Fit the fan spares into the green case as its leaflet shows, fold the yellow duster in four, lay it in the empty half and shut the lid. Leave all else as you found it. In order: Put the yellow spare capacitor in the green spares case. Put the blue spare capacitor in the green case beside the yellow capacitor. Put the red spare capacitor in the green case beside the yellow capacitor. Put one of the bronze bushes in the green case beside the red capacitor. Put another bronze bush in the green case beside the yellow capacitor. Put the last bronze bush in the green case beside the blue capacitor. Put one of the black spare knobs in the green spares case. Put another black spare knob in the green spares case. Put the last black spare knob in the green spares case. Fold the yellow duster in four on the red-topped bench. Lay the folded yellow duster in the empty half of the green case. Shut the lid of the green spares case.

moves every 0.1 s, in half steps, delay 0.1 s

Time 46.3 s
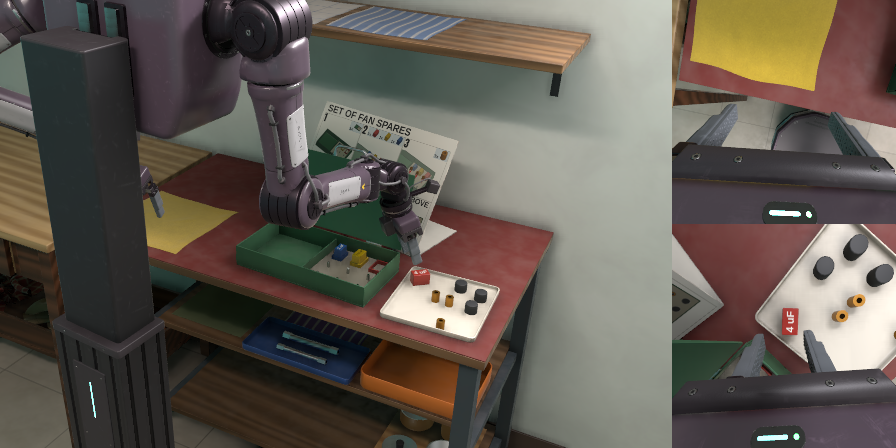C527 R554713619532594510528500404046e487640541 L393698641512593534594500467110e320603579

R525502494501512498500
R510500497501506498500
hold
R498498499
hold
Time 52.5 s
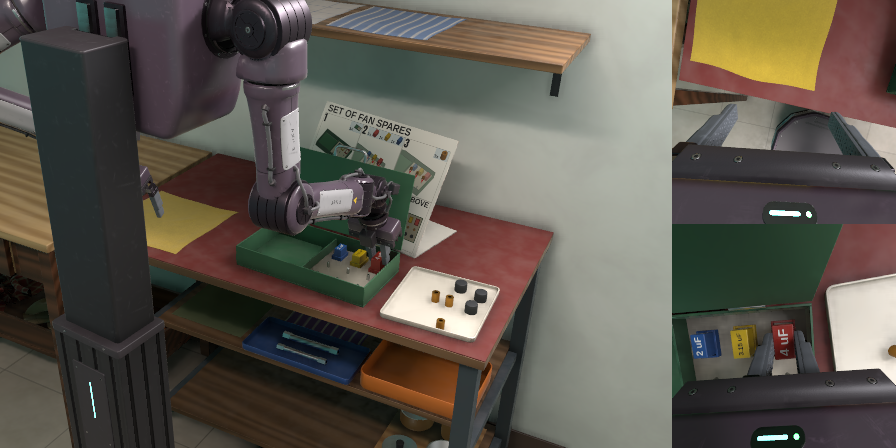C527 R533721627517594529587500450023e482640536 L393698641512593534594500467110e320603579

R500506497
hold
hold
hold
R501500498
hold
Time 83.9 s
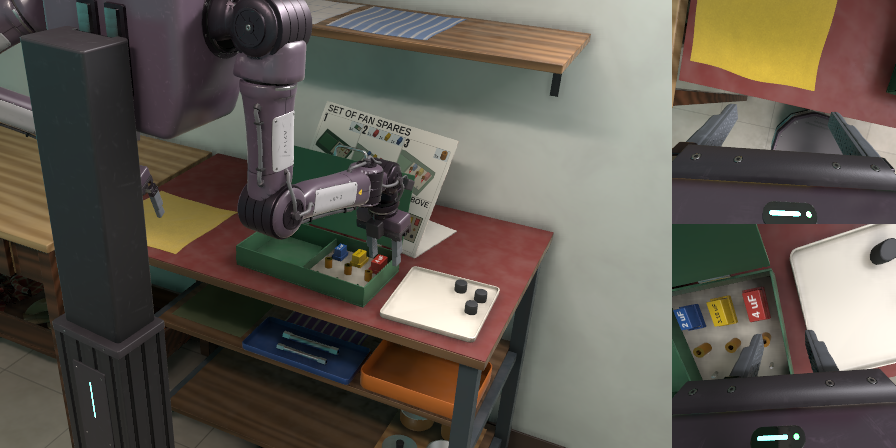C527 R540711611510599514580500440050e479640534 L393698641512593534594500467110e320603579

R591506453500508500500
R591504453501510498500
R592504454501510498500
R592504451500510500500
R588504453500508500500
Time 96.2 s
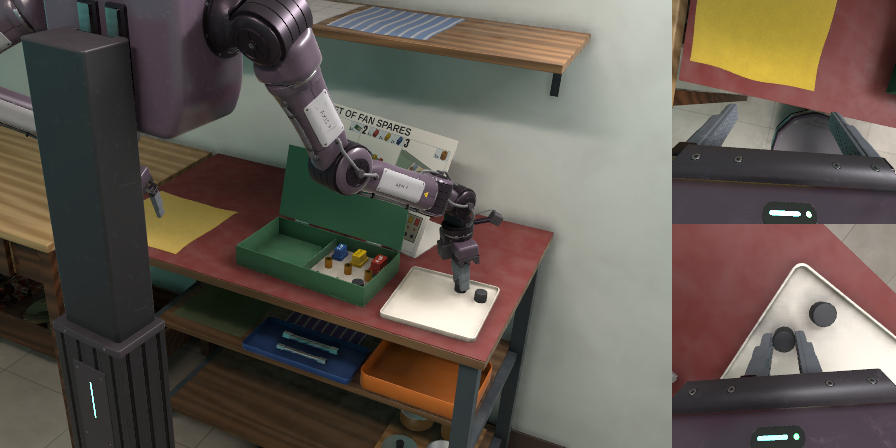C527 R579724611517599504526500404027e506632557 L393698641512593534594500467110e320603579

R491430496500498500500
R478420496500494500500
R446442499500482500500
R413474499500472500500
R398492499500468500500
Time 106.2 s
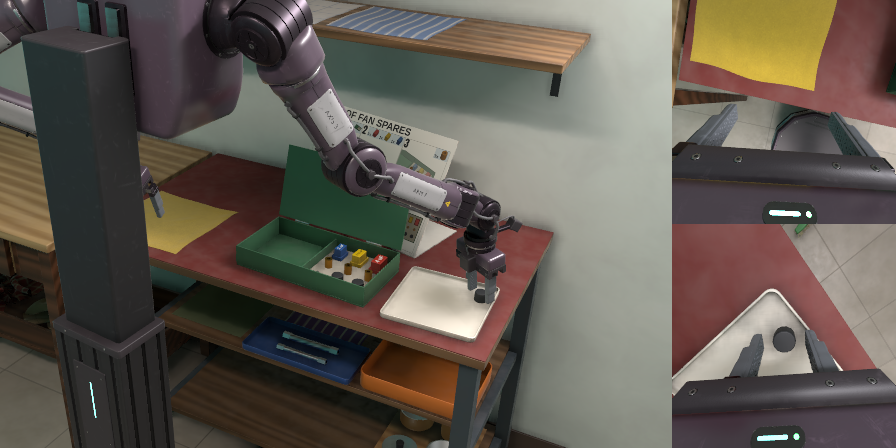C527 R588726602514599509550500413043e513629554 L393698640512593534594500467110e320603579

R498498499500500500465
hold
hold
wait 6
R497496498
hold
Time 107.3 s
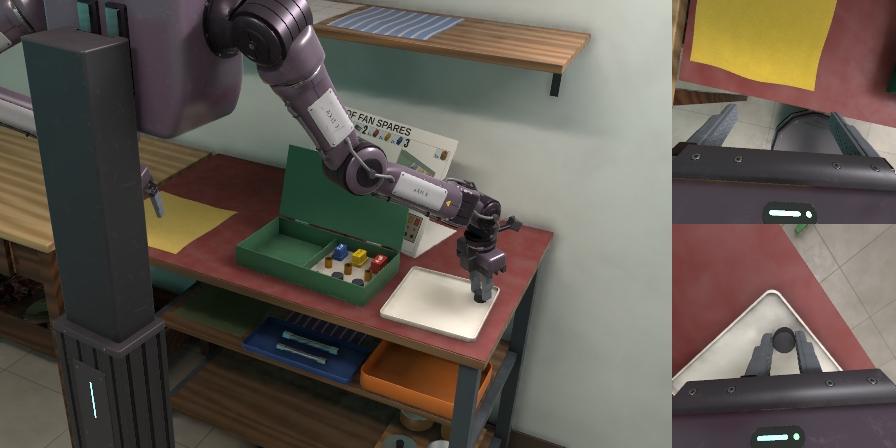C527 R588725602514599508550500413027e512629554 L393698640512593534594500467110e320603579

hold
hold
R500478497
R498452499
R488430499500498500500
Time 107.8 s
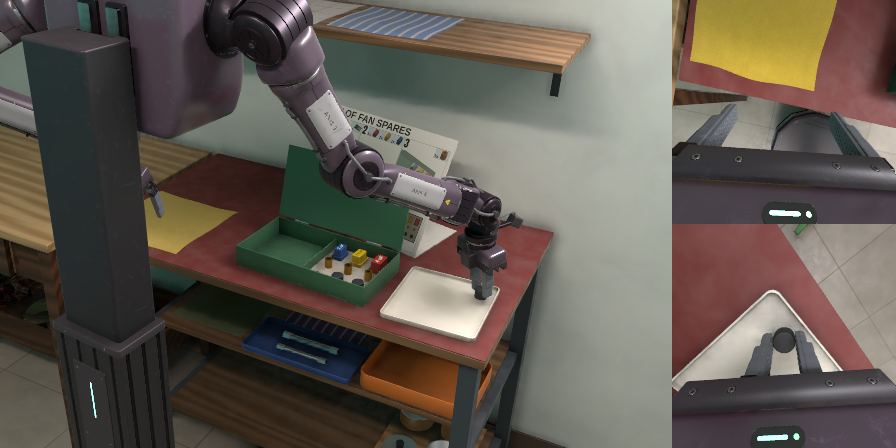C527 R589720602514599509550500413027e510631552 L393698641512593534594500467110e320603579

R476420502500496500500
R445442506500492500500
R415472513500486500500
R400492517500484500500
R397496517500482500500
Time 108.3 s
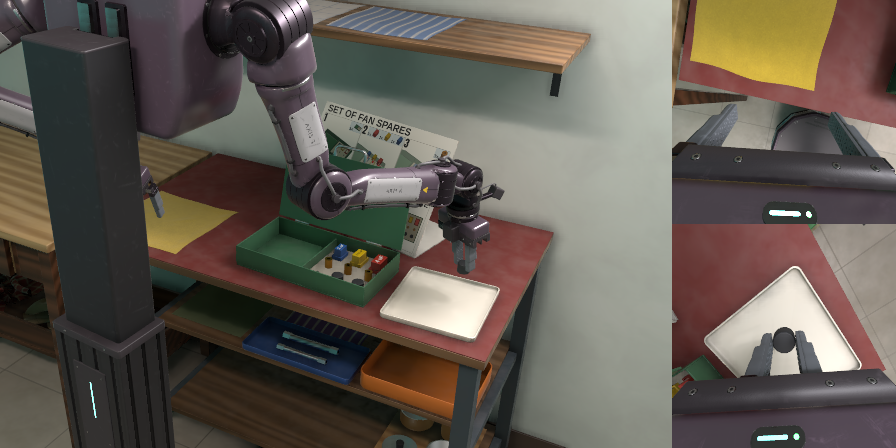C527 R572708605514598510558500418027e494638544 L393698640512593534594500467110e320603579

R398498516500482500500
R398498516500484500500
R398498516502484501500
R400498517502482501500
R401498515499482502500
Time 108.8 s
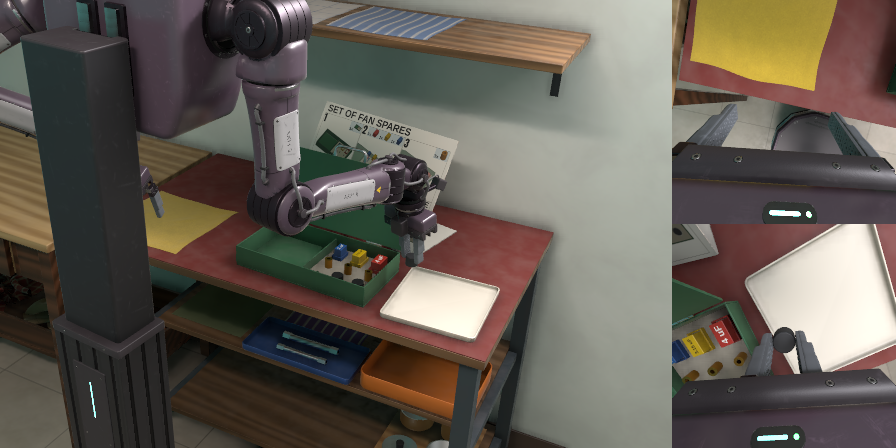C527 R544707610513598513570500429027e480640534 L393698640512593534594500467110e320603579

R401498515499484502500
R401498515502484501500
R399498514502484501500
R399498514500482500500
R401498515500482500500
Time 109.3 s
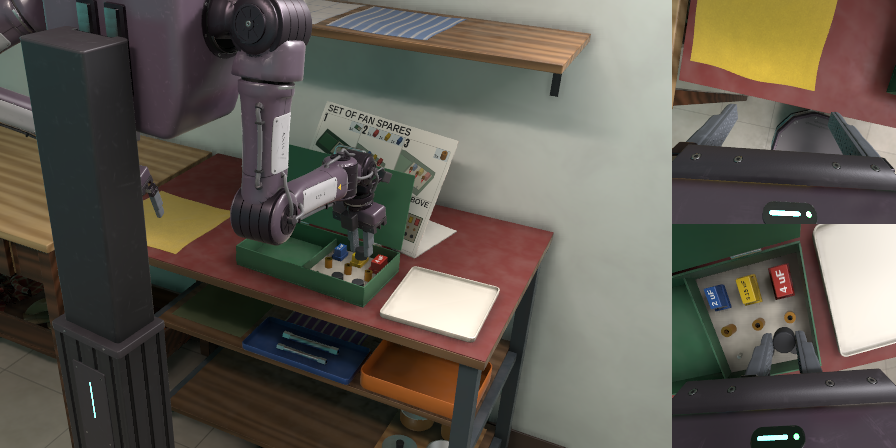C527 R516707614510598514581500441027e476639524 L393698641512593534594500467110e320603579

R405498516500484500500
R415502513500486500500
R444514508502490501500
R473524502
R491518498
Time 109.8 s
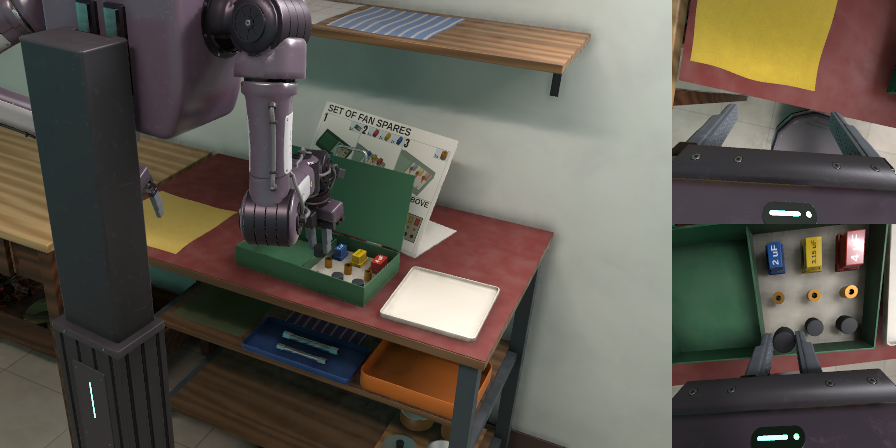C527 R498710618509598515587500450027e479639521 L393698641512593534594500467110e320603579

hold
hold
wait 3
R502500497
hold
hold
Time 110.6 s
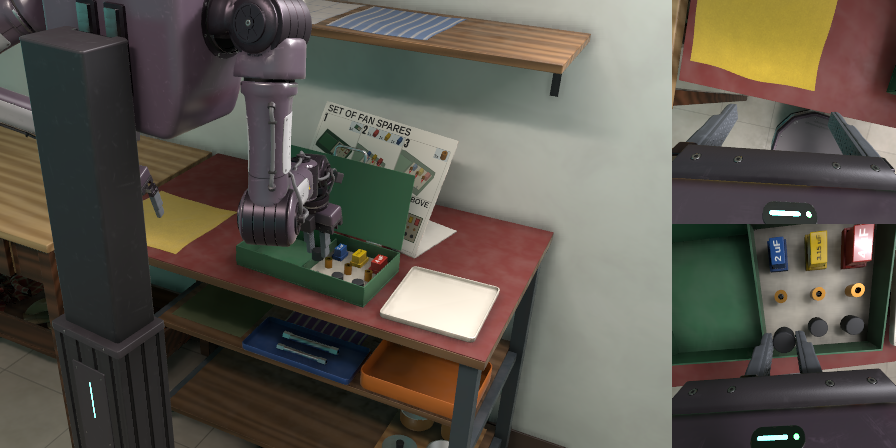C527 R498711618509598516587500450027e478639521 L393698641512593534594500467110e320603579

hold
R501516498
R501532498
R500534497
R500528497500500500500
R501516498
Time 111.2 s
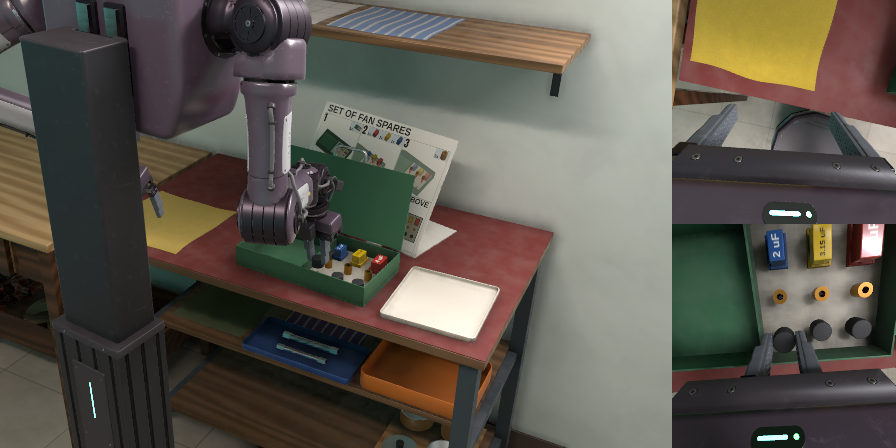C527 R498717617508598515587500450027e478639523 L393698641512593534594500467110e320603579

hold
hold
R500498497
hold
R500500497
R500504497
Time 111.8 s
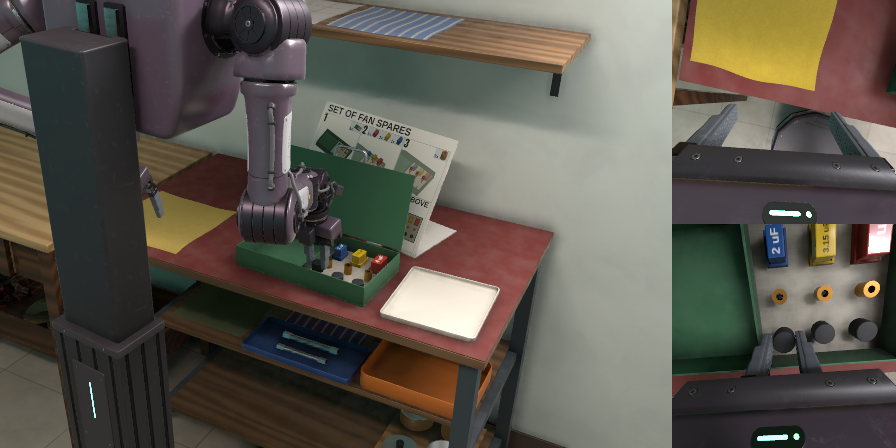C527 R498718618509598515587500450027e478639524 L393698641512593534594500467110e320603579

R498512499
R498518499
R500518497
R500514497
R500508497
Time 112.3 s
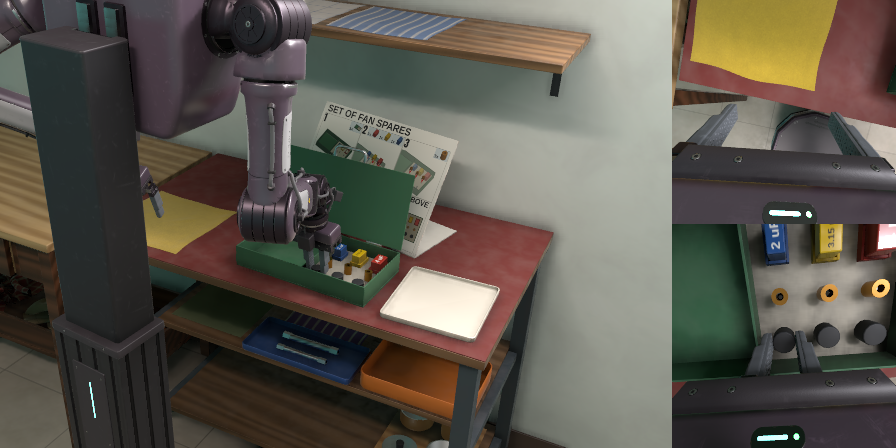C527 R497723618509598515587500450027e478640525 L393698641512593534594500467110e320603579

hold
hold
R500502497500500500510 L520496490499506502500
R500498497500500500506 L543492480496512502500
R500482497 L564488471493516502500
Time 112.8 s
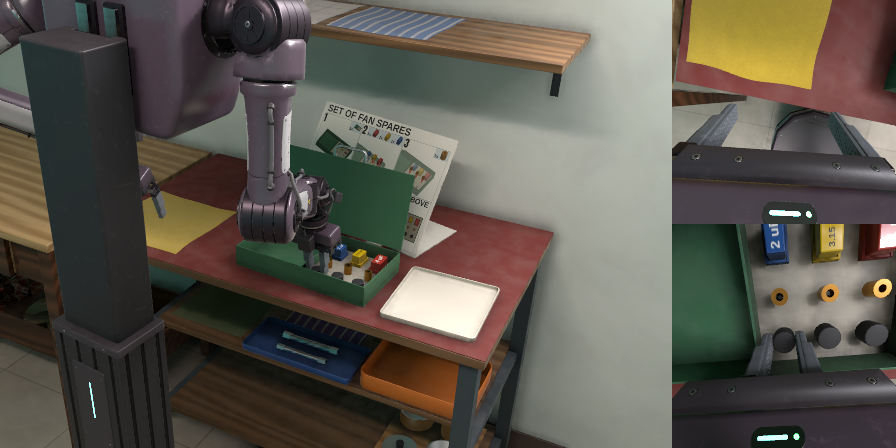C527 R497722618509598515587500450027e478640525 L397698639513594532593500463110e321605580

R499458494 L579488462493520502500
R497438488500496500500 L587486458493524502500
R494430478500490500500 L590484457492524504500
R486454462499482502500 L591484456492524504500
R479482452499476502500 L590484457494524505500
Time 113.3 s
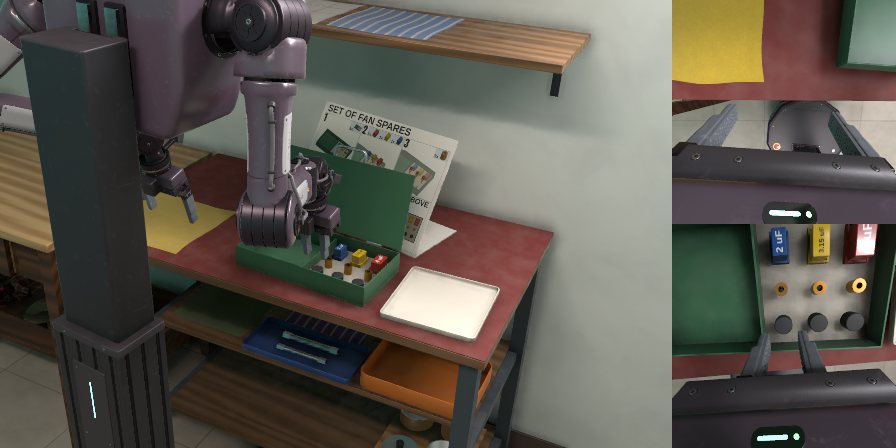C527 R496709613507598516590501457033e477638517 L420694628516596522583500444110e329618588

R482496457498478499500 L586486459494524505500
R487498470500484500500 L579486465494522505500
R493498482 L560490470495516504500
R498498493 L540492480496510502500
L518496489
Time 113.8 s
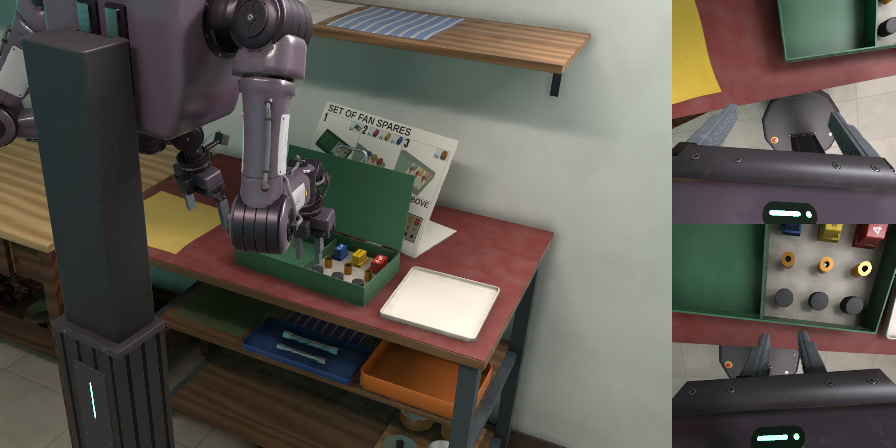C527 R493708606505599516595501468033e476636510 L439691620514598515572500431110e342629596

R498500499 L504498495498502499500
hold
hold
hold
hold
B502502504
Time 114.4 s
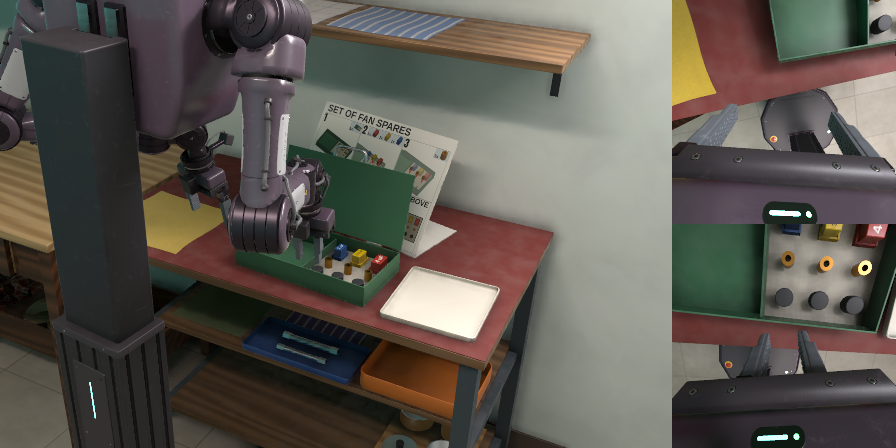C527 R493708606505599516595501468033e476636510 L439691620515598514571499430110e343629595

B508508515
B517516530
R496500505498500499500 B525525545
B531532556
B535537565
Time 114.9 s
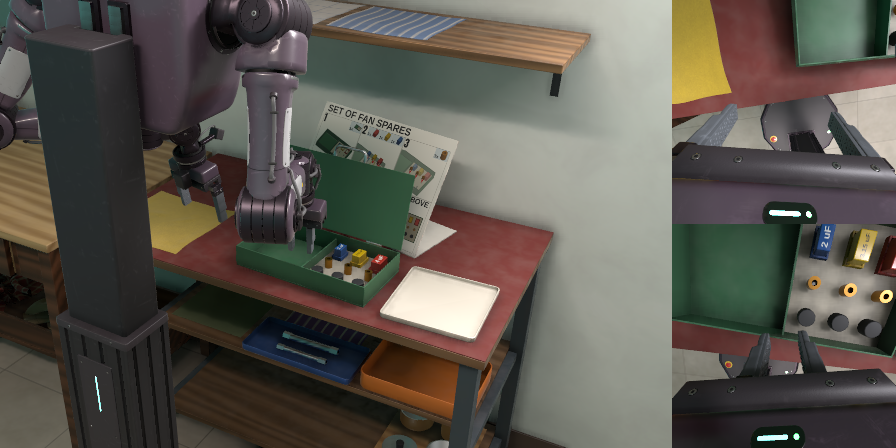C527 R484708624503599517598501478033e478636532 L429691632513598516579500438110e334629598

B536539569
B536538569
B534536565
B530532557
B524525546
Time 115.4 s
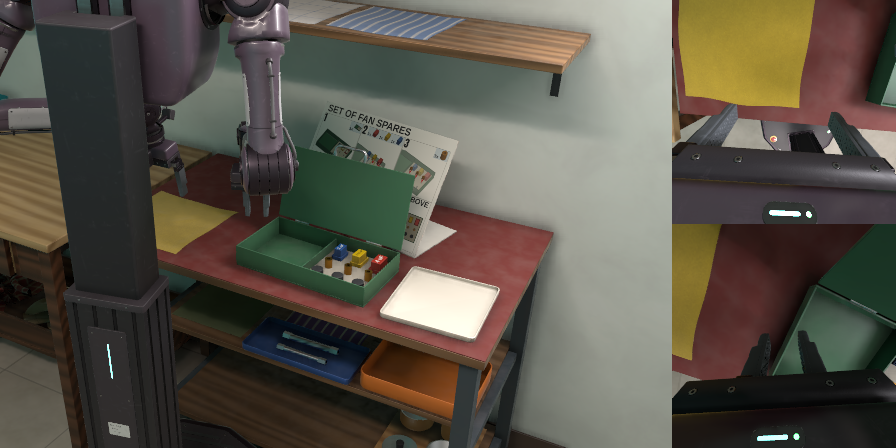C527 R453708665499599517600500503033e472636572 L399691659509598519592499460110e316629601

B517517532
L506498494 B509509517
hold
hold
hold
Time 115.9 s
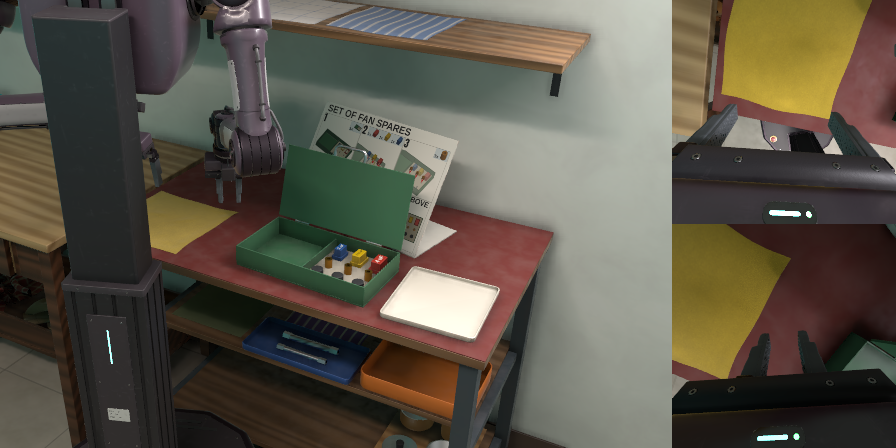C527 R442708676498599516599500511033e469636581 L388691665507598519595499468110e311629602

hold
hold
hold
hold
hold
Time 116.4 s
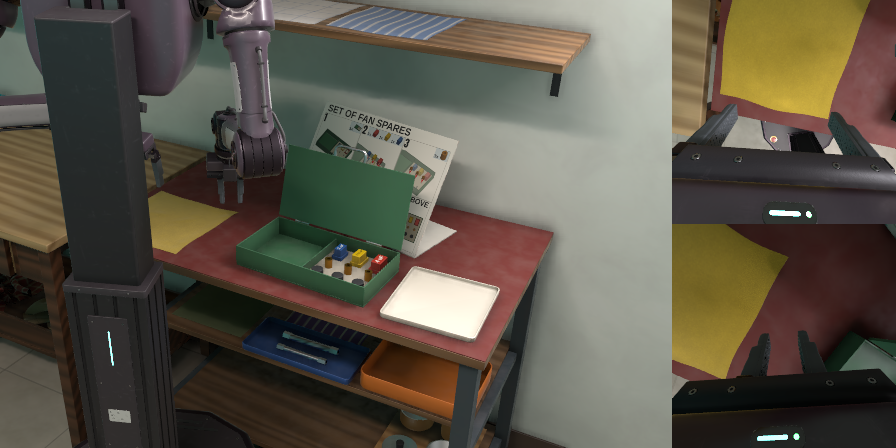C527 R442708676498599516599500511033e468636582 L388691665507598519595499468110e312629601

hold
hold
E510502
E535508
E568516
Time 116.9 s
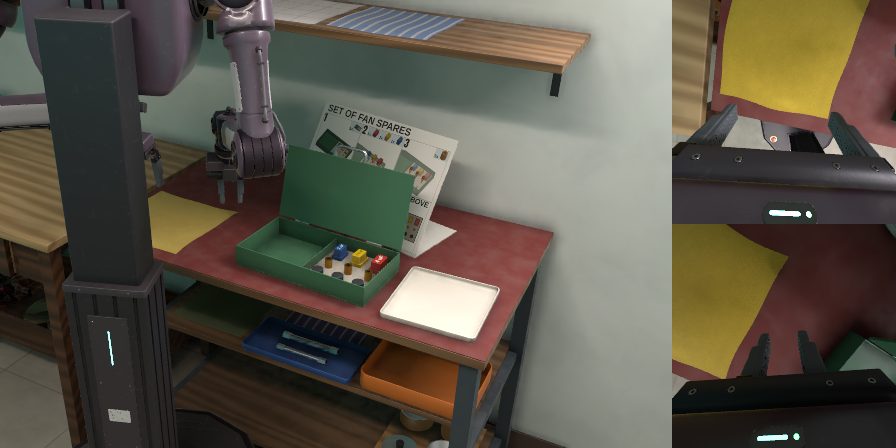C527 R442708676498599517599500511033e468636582 L388691665507598519595499467110e312629601

E596522
E609525
E602524
E577518
hold
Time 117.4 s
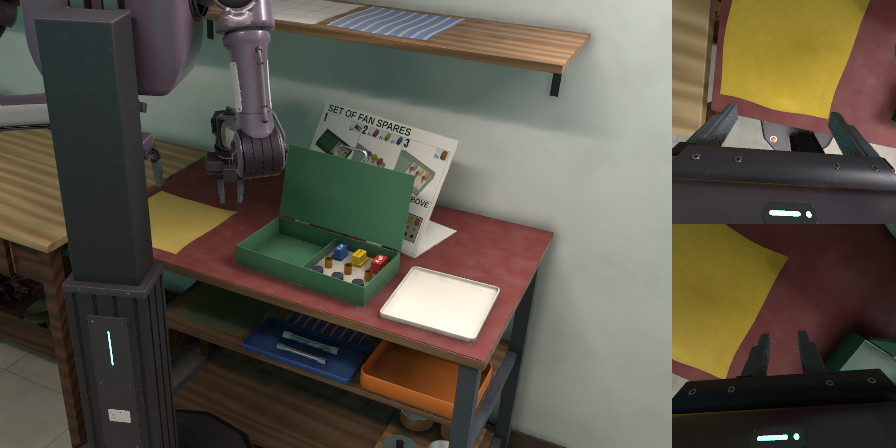C527 R442708676498599517599500511033e468636582 L388691665507598519595499467110e312629601

hold
hold
hold
hold
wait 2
R494498499498492500513 L497504508498514500460
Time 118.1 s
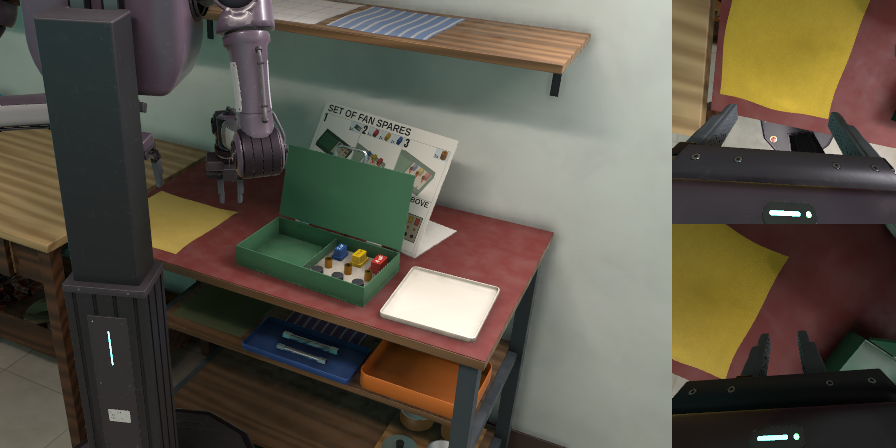C527 R442708676498599517599500511033e468636582 L388691665507598519595499467110e312629601

R486500498498482500500 L493508519498528502460
R480500499496474499500 L489514531495540503460
R476500498494468499500 L486516540495552503500
R474498500494466497500 L484520540495556505500
R474500498494464497500 L482520542495558505460
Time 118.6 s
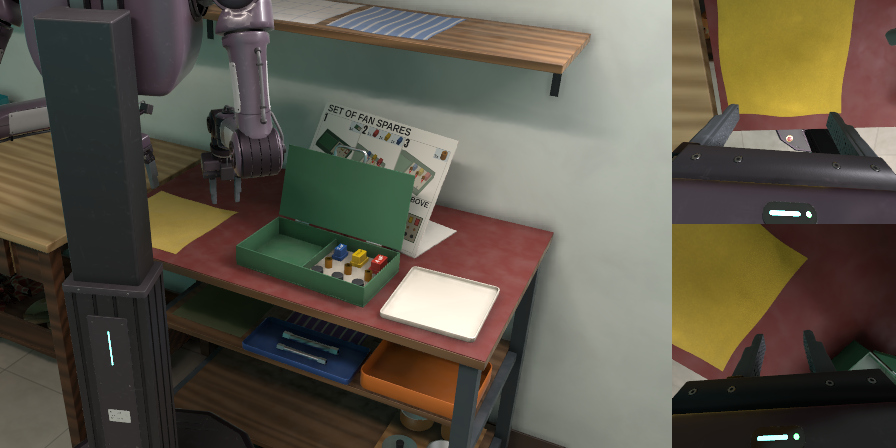C527 R437708676496599512595500533046e467637586 L385695673511599512577499437092e332634592

R474500498494464497500 L481518544495560505462
R472498498494464497500 L482518542497560506500
R472498498494464497500 L481518544499558508500
R472498498494466497500 L481518544499558508500
R474500498497466495500 L479518543499558508500
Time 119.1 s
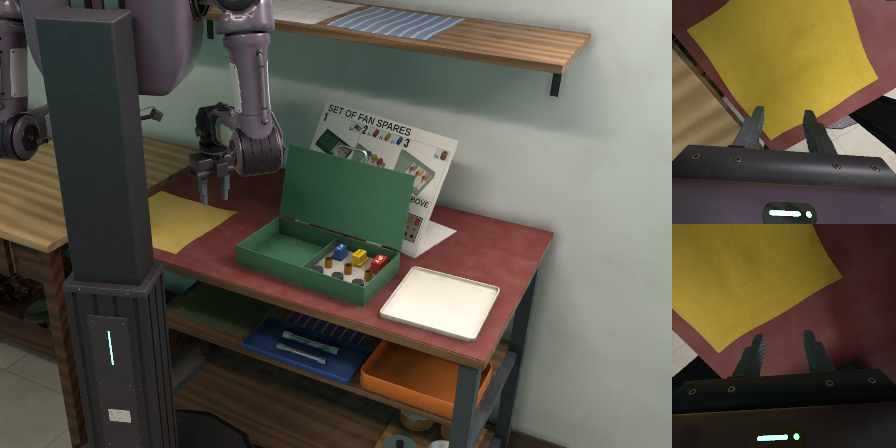C527 R430708676496600505578500563046e466639592 L381700685509600503531500405046e346639604

R474500498497464495500 L481518544499558506500
R476500498497466495500 L481518546501558506500
R478498499497468495500 L481516546501558508500
R484498498497474495500 L479516543501556508500
R488498498498484498500 L482516540503552507500
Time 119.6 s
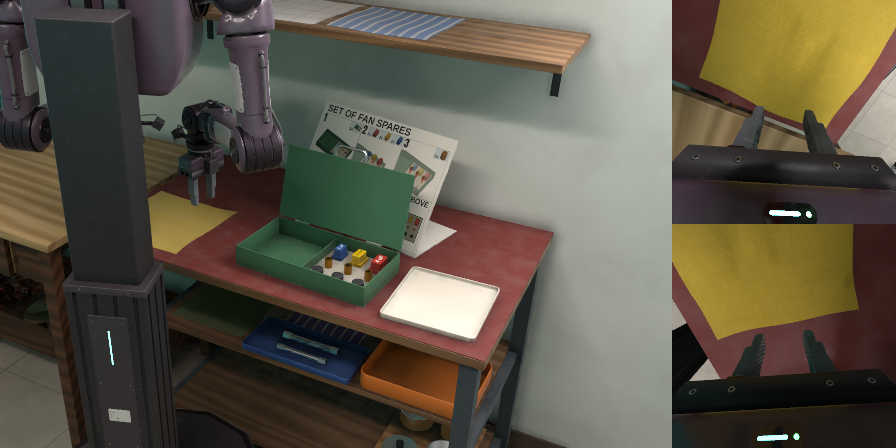C527 R423708676499600501554500584046e466640598 L375706698503600499475500403046e344640622

R492500497500492500500 L487512530504540503500
R498500498500498500500 L491506519502526502500
L497502508500514502500
hold
R500498498
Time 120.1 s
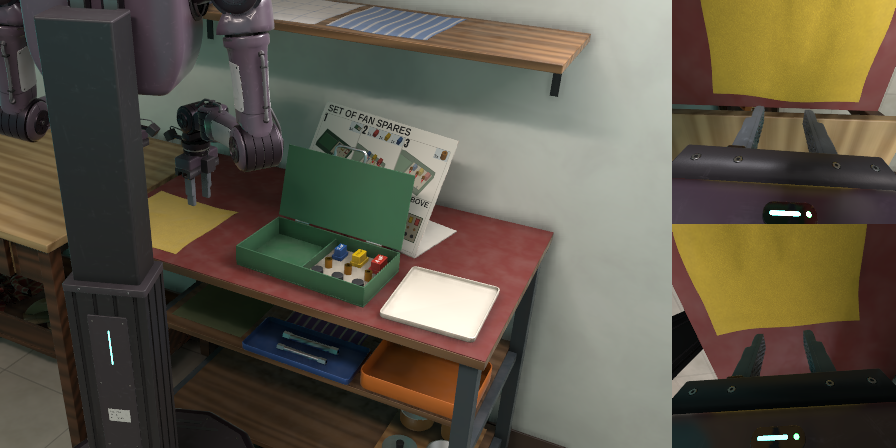C527 R422709676500600500550500587046e466640599 L373708705500600500449499414046e340639629

L500498498
hold
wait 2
R498500498
hold
hold
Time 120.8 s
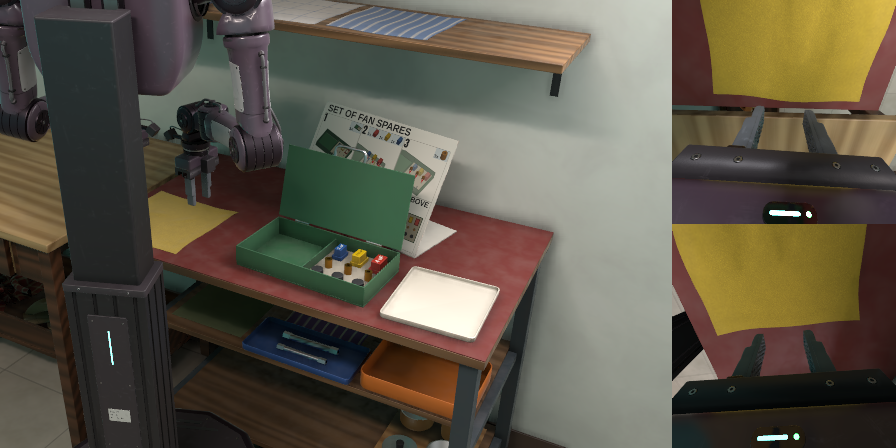C527 R422709676500600500550500587046e466640599 L373708705500600500450500414046e340639629

hold
R502522498 L499522494
R503546496 L499546490
R500562498500498500500 L496562489
R500568498 L495568491502498498500
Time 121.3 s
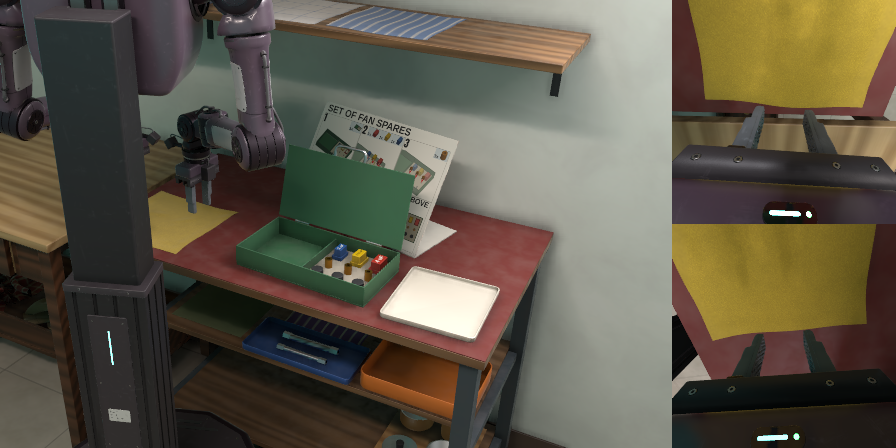C527 R422717676500600500550500587046e467640602 L372717703500600499450499413046e335638631

R500560498 L495560491
R500544498 L497544493
R501526496 L500524498
R500514498 L502512498
R500508498 L502510498
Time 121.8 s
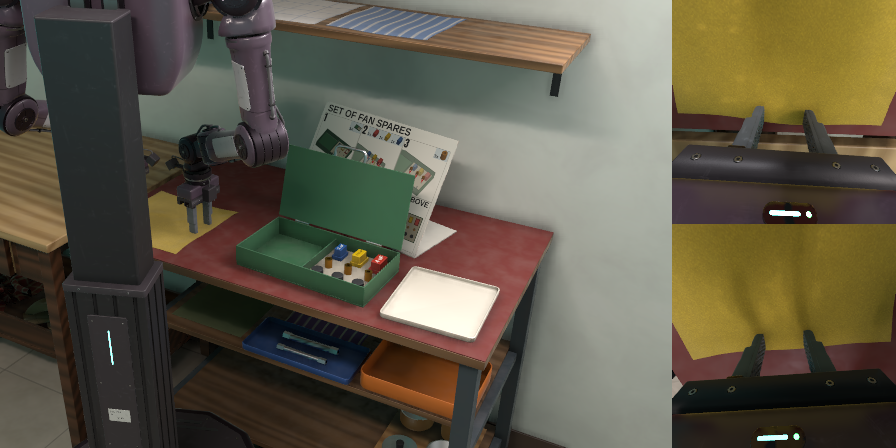C527 R422728676500600500549500587046e468640606 L372728702500600500451500413046e332637634

R500508498 L500508498
L500504498
hold
R500502498
hold
R500502498500500500490 L500502498500500500490
R500502498500500500490
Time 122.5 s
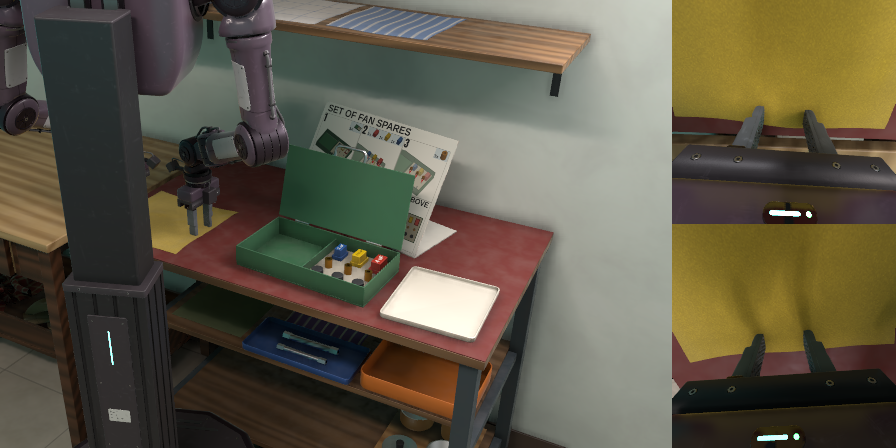C527 R422729676500600500549500587046e468640607 L372729702500600500451500413046e332637635

R500502498500502500490 L500502498500502500490
R500502498500502500490
R500502498500500500490 L500502498500500500500
R500502498500498500490 L500502498500498500490
R500502498500498500490 L500502498500498500490
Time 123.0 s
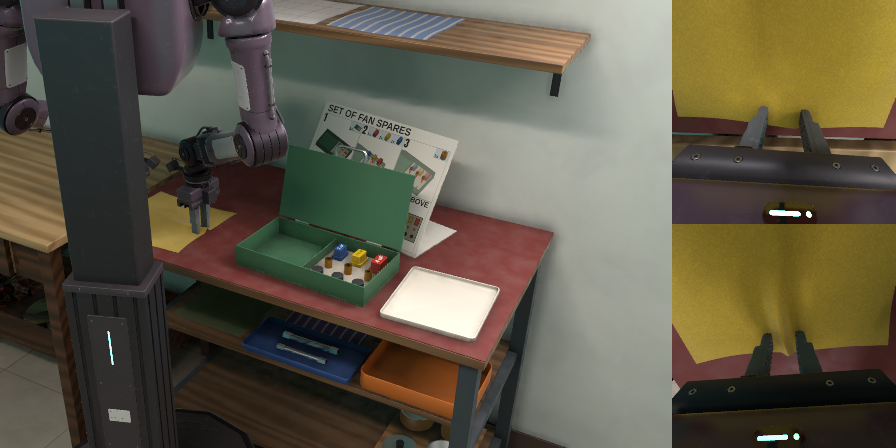C527 R422729676500600500550500587023e468640607 L372729702500600500450500413037e332637635

R500502498500498500490 L500502498500498500490
R501502496500498500491
R501502496500498500493 L500502498500498500500
R503504496500498500500 L501502496500498500490
R502502498500498500495 L501502496500498500490
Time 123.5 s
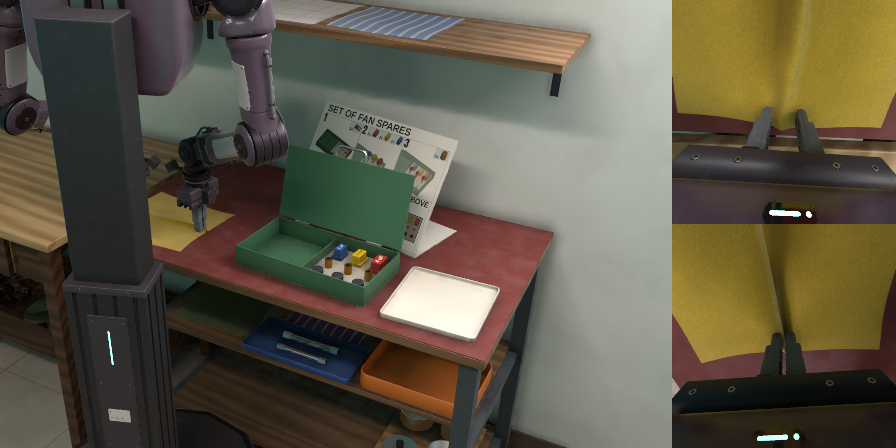C527 R422729676500600500548500588005e468640607 L372729702500600500452500412018e332637635

L500502498500500500491
L500502498500500500491
L500502498500500500495
L501502496500500500495
hold
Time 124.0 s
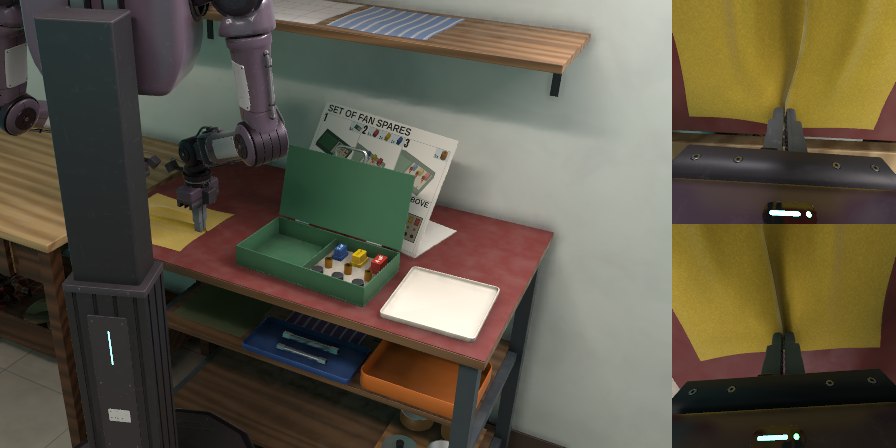C527 R422729676500600500548500588003e468640607 L372729702500600500452500412003e332637635

hold
hold
R502476498500502500500 L500474498500502500500
R504446503500504500500 L502446500500504500500
R510424514 L508424513
R519414525 L517414525
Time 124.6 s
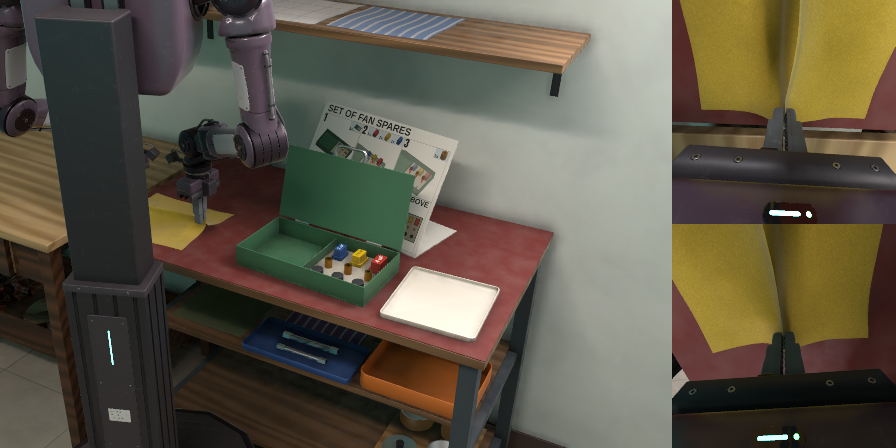C527 R423719677500600500549500587003e467640603 L372720704500600501450501413003e333637632

R522414531500500500500 L521410533
R520418531 L522414531
R508428513 L510426514
R496442489 L496444487
R480478459 L478478458
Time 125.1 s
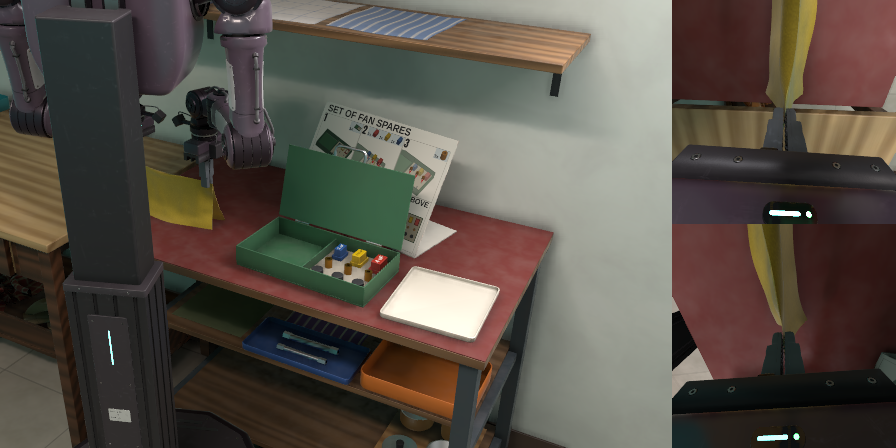C527 R426699682500600500549500587003e460640600 L376699709500600501450501413003e349639631

R467512437 L467512438
R465534434 L463534434
R466544440 L465544438
R468550445 L468550445e429494459
R469554449 L471554449
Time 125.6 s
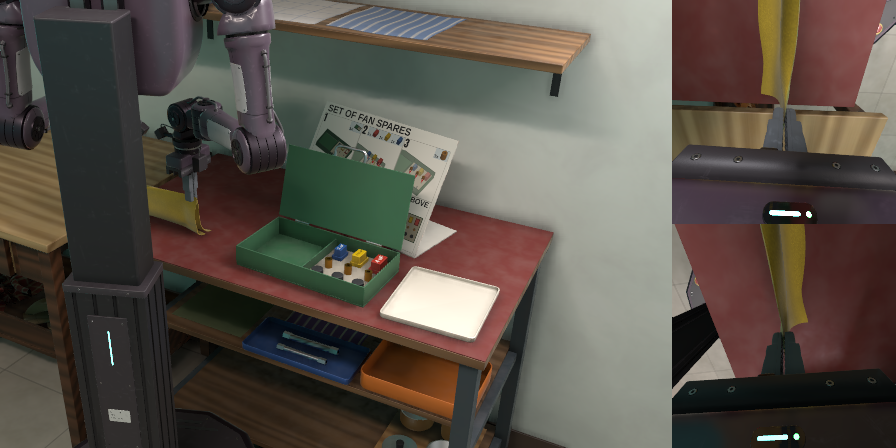C527 R416707666500600500549500587003e469639595 L366707693500600500450500413003e336640617

R475554452 L475554452
R478554456 L476554456
R480554461 L480552461
R483552467 L483552467
R486544472 L486546474
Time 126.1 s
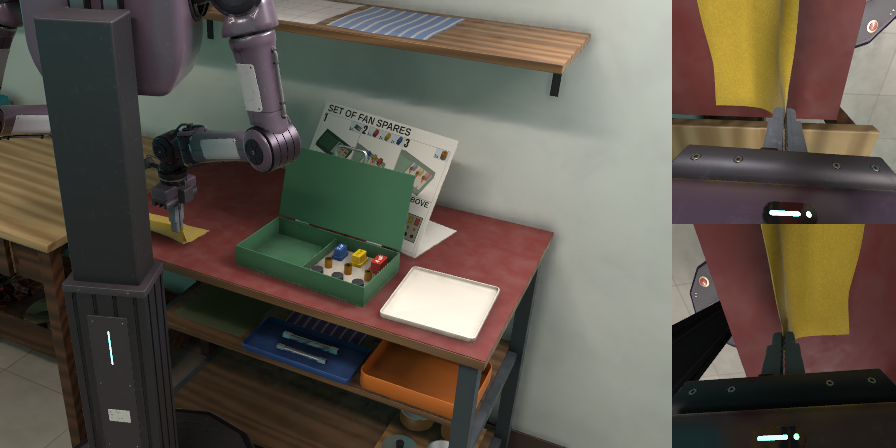C527 R410723655500600500549500587003e474639599 L360723682500600500450500413003e320635614

R491536478500500500522 L489536478500500500521
R496520487 L494518487
L499504494
hold
hold
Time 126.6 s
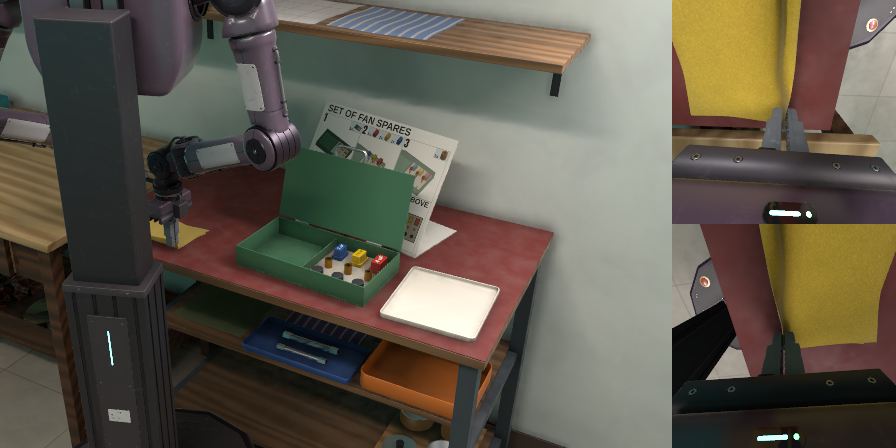C527 R409728652500600500549500587017e474639600 L358728679500600500450500413020e317634613

hold
R499496496 L501496496
R494484487 L496484487
R491470478 L489470478
R491456478 L491456478
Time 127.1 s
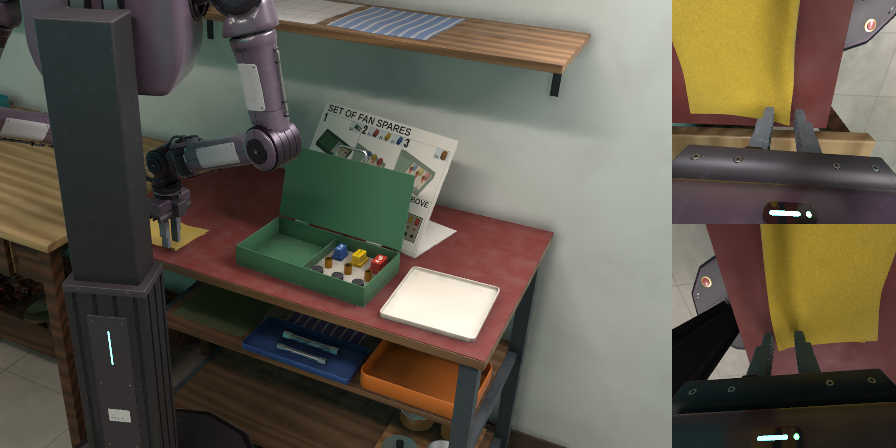C527 R407724650500600500549500587025e475639599 L357724677500600500450500413024e316633610

R498446484 L496446485500496500522
R524442487502508502500 L502446500498480500500e545514468
R556446488503518505500 L507452509498464502500e571522472
R581460488503526507500 L512470514498452502500
R593474485505530507500 L514486516498444502500
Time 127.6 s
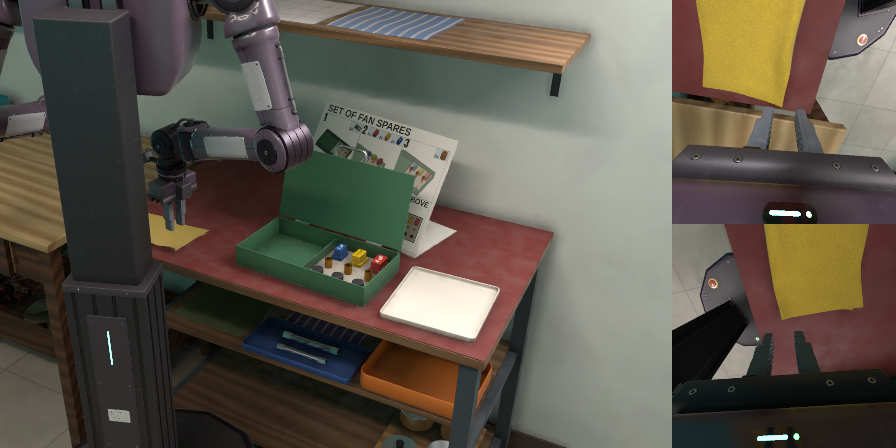C527 R417710647497600502559500580025e483634586 L357712677500600499473499404041e327636603

R598480482505532507500 L512492516496442501500
R597480484505532505500 L512494516496442499500
R595480484507532505500 L512494518498442500500
R595480486507532505500 L510494518498442502500
R595480486508532503500 L512492518498442500500
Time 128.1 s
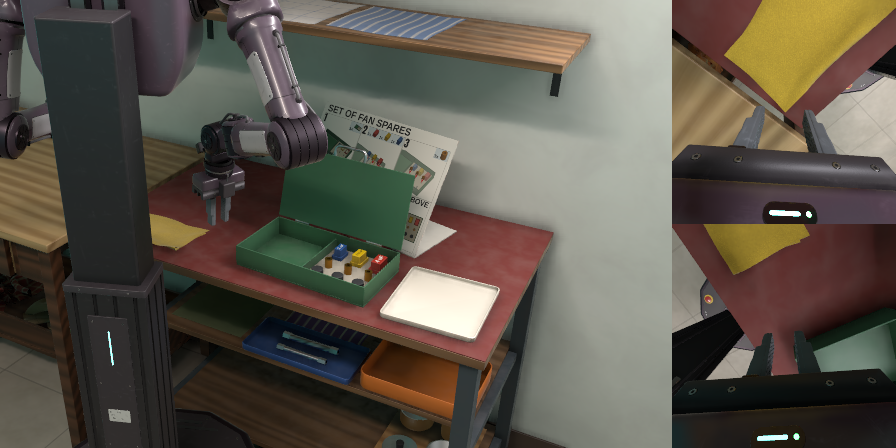C527 R443705643492599509581501559025e486621562 L361710682501600496528496404046e340639603

R597480486508532503500 L512492516498442500500
R599478486508532503500e448466444 L512494516498442500500
R597478484506532501500 L512494518498442498500
R598480482506532501500 L510492518500446498500
R597480484508532501500 L510494516500450498500
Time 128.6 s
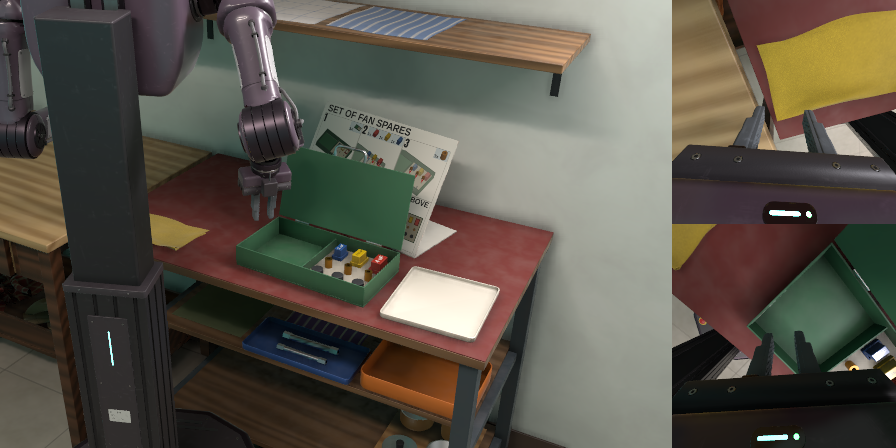C527 R470699639494598518595500532025e474612548 L364709687505600496574494433046e347639604

R593480485508530501500 L508496511500462500500
R585482486508528501500 L505496507500474500500
R566486490506522501500 L502498502500488500500
R544490492504514501500
R521494495 L498500500500500500500
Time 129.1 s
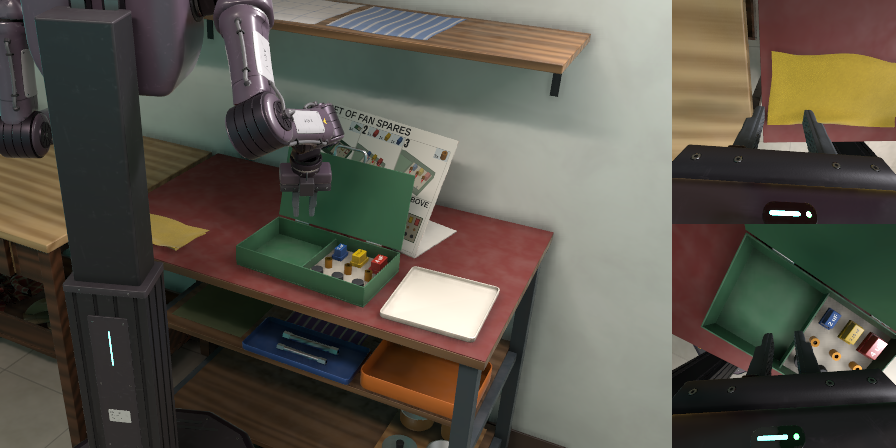C527 R491695636497597525600500510025e472609546 L366708689506600497587493450046e349639605

hold
L498498498
R498498500 L498498498
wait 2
L496500497
hold
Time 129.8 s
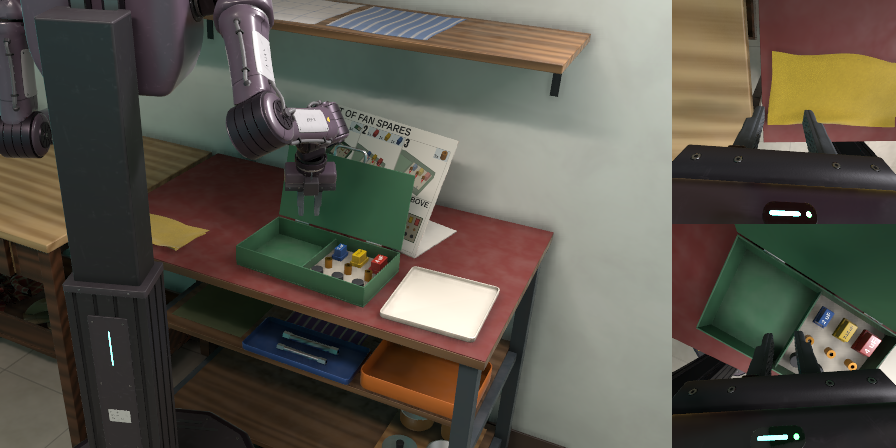C527 R491695635497597525600500509025e473609546 L366708690506600497587493451046e349639605

hold
L498498500
hold
R498500500
L498512498
L500534498
R498498498 L500556498
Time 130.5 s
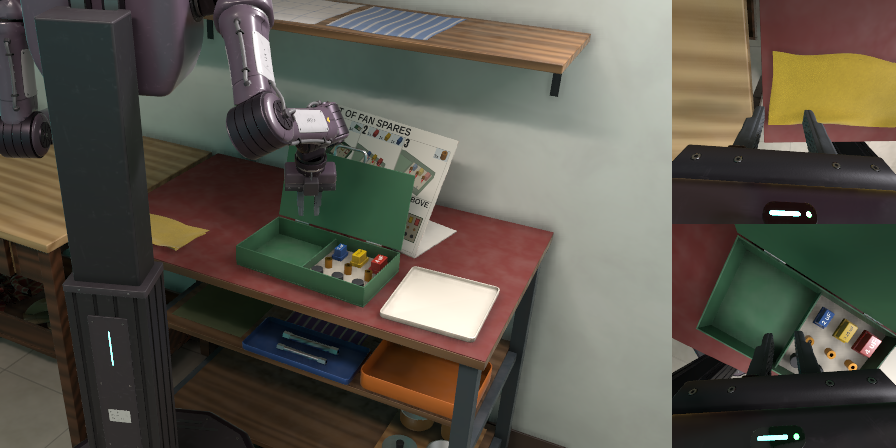C527 R491695636497597525600500509025e473609546 L365710689506600496587493451046e347639606

L500570498
L500566498
L500552498
L500534500
L498520498
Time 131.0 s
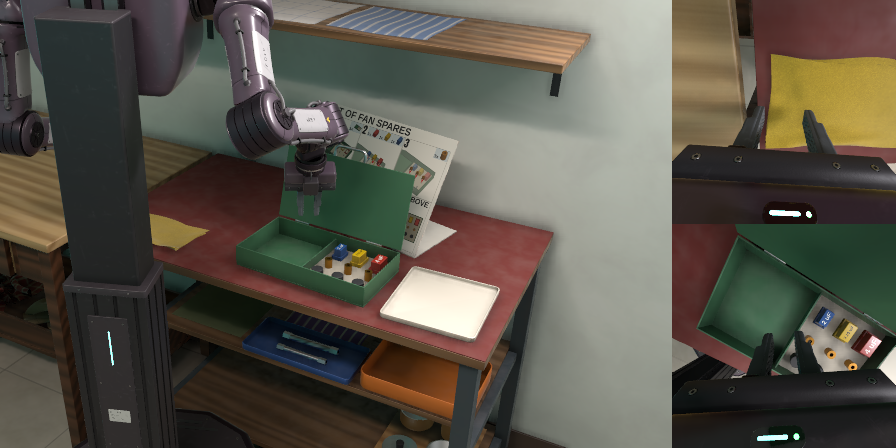C527 R491695636497597525600500509025e473609546 L366726689506600496587493451046e343640611

L498512498
L500510498
L500506498
hold
hold
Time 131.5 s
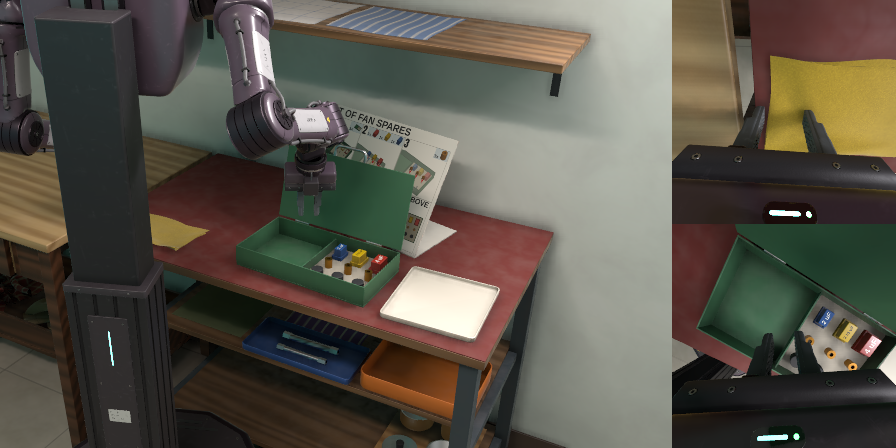C527 R491695636497597525600500509025e473609546 L366729689506600497587493451046e342640611

L503502496498498498491
L507502493499498496481
L511504492497500495500
L514504490497502493471
L516504488495502491500
